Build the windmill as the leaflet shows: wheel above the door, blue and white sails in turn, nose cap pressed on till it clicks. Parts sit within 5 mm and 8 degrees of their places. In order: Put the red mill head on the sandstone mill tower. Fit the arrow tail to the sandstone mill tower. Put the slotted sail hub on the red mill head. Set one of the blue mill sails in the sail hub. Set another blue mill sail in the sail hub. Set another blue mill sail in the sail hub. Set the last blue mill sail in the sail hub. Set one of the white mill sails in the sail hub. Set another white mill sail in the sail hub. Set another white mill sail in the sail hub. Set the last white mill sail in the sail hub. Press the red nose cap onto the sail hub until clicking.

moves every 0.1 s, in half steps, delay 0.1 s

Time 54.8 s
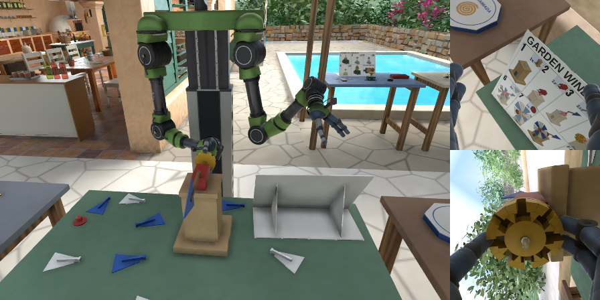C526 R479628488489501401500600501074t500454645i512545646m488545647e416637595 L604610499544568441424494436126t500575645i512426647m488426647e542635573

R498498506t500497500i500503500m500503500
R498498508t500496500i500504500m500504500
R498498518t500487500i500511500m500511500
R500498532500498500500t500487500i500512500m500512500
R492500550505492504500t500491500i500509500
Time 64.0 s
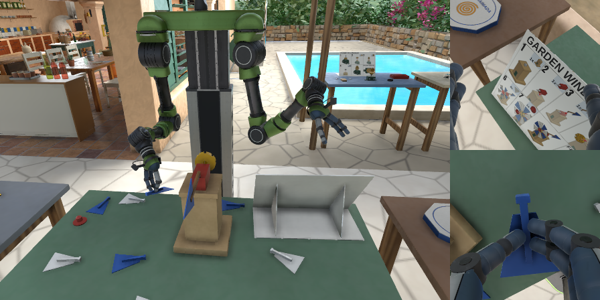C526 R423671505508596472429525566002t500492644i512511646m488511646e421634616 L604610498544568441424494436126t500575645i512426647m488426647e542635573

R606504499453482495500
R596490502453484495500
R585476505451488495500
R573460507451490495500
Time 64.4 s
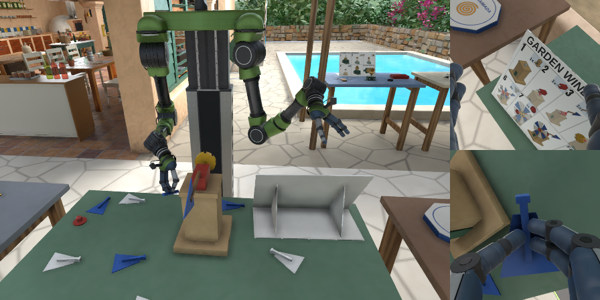C526 R440672504514585450423541549002t500492644i512511646m488511646e416631627 L604610499544568441424494436126t500575645i512426647m488426647e542635573

R562448510451494495500
R551436512451496495500
R539426515453502497500
R524424518454508500500
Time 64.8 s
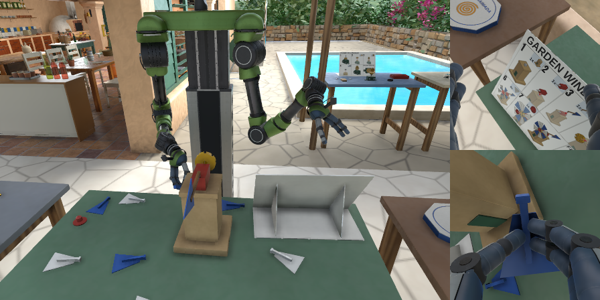C526 R452664505518569430422554532002t500492644i512511646m488511646e408628633 L604610499544568441424494436126t500575645i512426647m488426647e542635573

R510426520459512503500
R499448523469518511500
R496474520481522521500
R508504509488524530500
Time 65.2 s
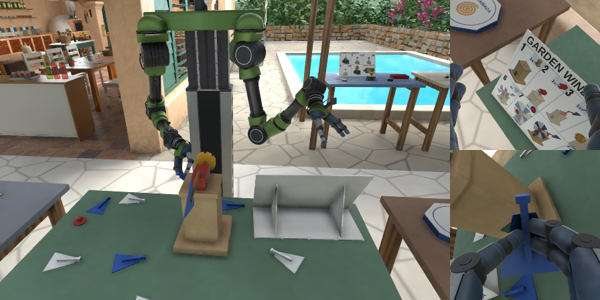C526 R455652507513551415423560523002t500492644i512511646m488511646e398625637 L604610499544568441424494436126t500575645i512426647m488426647e542635573

R530528493491526533500t500517491
R559532475487526527500
R588516463478524516500
R607488461468518502500
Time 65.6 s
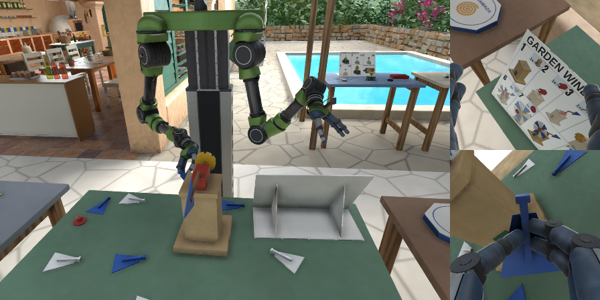C526 R458654507493545411418549531002t500492644i512511646m488511646e389627625 L604610499544568441424494436126t500575645i512426647m488426647e542635573

R617462469461512489500
R619446478458506480500
R619436484457500476500
R605436482461496477500
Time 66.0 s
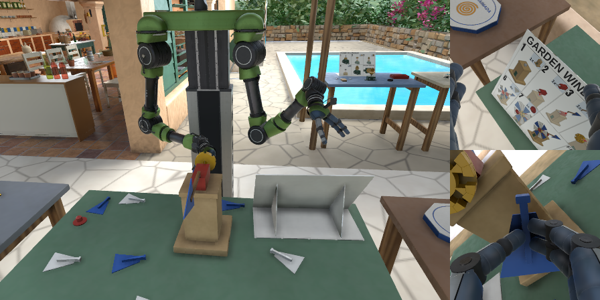C526 R475650501486528405422556528002t500492644i512511646m488511646e398634607 L604610498544568441424494436126t500575645i512426647m488426647e542635573

R584446475468492481500
R555462474479494487500
R529478482
R511488493495498496500
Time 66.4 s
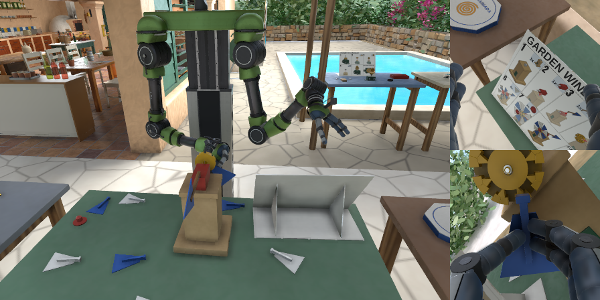C526 R491641497491511401429569514002t500492644i512511646m488511646e409637599 L604610498544568441424494436126t500575645i512426647m488426647e542635573

hold
hold
hold
hold
